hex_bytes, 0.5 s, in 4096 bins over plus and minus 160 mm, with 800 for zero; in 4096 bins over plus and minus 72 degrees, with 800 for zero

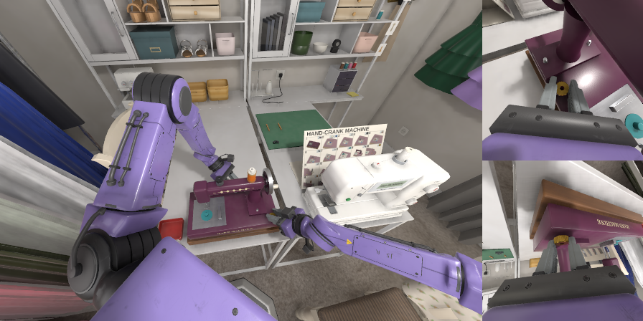R 124 604 267, -50 68 54, -74 -1 -67, 25. L -19 604 396, 62 70 -34, -48 0 -88, 25. Base. Camera 719, 0 74 68, 100 0 0

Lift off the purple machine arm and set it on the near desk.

8067FC80F8008008009287F67FC8108057FA808928800800800
